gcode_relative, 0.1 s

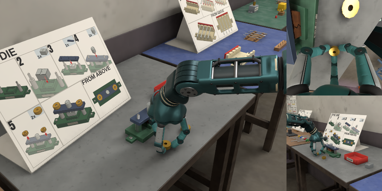R 352 148 14, 0 0 -100, -100 -2 0, 27, tips 0 -22 151, 19 11 151, -18 11 151. Base. Camera -129 558 549, 70 -49 -52, -57 -82 0

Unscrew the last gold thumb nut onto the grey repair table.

G91 G1 X0.0 Y0.0 Z1.5 A0.0 B0.0 C0.0 S38.3
M100 (thumb) 0.0 -3.4 0.7
M100 (index) 3.4 1.7 0.6
M100 (middle) -3.9 1.7 0.6
